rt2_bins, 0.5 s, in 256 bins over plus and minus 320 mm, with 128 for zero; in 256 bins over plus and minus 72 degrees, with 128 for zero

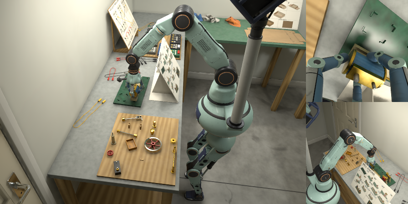R 502 -22 944, 1 1 -100, -3 -100 -1, 41, tips 0 -27 145, 26 15 146, -24 15 146. Base. Camera 266 1120 1853, 8 -76 -65, -99 -12 3

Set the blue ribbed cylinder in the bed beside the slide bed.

0 128 128 123 128 128 128 209 128 128 128 128 128 128 128 128 128 128 128 128
